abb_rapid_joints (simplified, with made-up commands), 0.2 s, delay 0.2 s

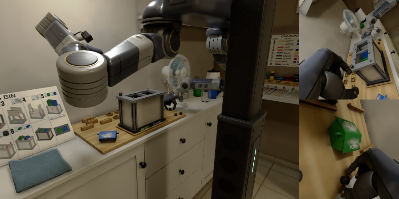R joints 100 36 -113 102 19 -45 -16, 451 -299 35, 20 -35 -91, 87 50 0, 17, tips 15 24 125, 15 69 126, 6 44 74, -10 40 66, -22 39 60. L joints 96 77 -69 105 132 -86 -58, 342 286 354, 10 -30 -95, -29 90 -31, 17, tips 15 -24 124, 16 -70 125, 7 -43 74, -10 -40 66, -21 -39 59. Torso joints 667. Base. Camera -317 658 449, 69 -67 -27, -70 -71 -2
T_ROB_R: MoveAbsJ [100.0,36.3,-113.2,102.3,19.3,-45.3,-16.2], v10, fine, tool0;
T_ROB_R: g_MoveTo 17.4;
T_ROB_R: Set_thumb [15.1,23.9,124.5];
T_ROB_R: Set_index [15.4,68.8,125.7];
T_ROB_R: Set_middle [6.4,43.8,74.1];
T_ROB_R: Set_ring [-9.8,40.0,66.4];
T_ROB_R: Set_little [-21.6,39.4,59.9];
T_ROB_L: MoveAbsJ [96.2,77.2,-68.8,105.1,131.7,-86.3,-58.1], v10, fine, tool0;
T_ROB_L: g_MoveTo 17.4;
T_ROB_L: Set_thumb [14.7,-23.9,124.4];
T_ROB_L: Set_index [15.6,-69.6,125.4];
T_ROB_L: Set_middle [6.6,-43.0,74.3];
T_ROB_L: Set_ring [-10.0,-40.3,65.8];
T_ROB_L: Set_little [-21.3,-38.6,59.1];
Set_torso [667.1];
Set_base [0.0,0.0,0.0];

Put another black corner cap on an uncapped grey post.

T_ROB_R: MoveAbsJ [100.1,36.4,-113.2,102.3,19.5,-45.2,-16.3], v10, fine, tool0;
T_ROB_R: g_MoveTo 7.8;
T_ROB_R: Set_thumb [15.1,29.9,124.5];
T_ROB_R: Set_index [15.4,62.8,125.7];
T_ROB_R: Set_middle [6.3,43.8,74.2];
T_ROB_R: Set_ring [-9.8,40.0,66.5];
T_ROB_R: Set_little [-21.5,39.4,60.0];
T_ROB_L: g_MoveTo 17.7;
T_ROB_L: Set_thumb [14.6,-23.9,124.4];
T_ROB_L: Set_index [15.5,-69.9,125.7];
T_ROB_L: Set_middle [6.6,-43.1,74.5];
T_ROB_L: Set_ring [-10.1,-40.4,65.4];
T_ROB_L: Set_little [-20.9,-38.5,59.3];
Set_base [0.1,-0.1,0.0];
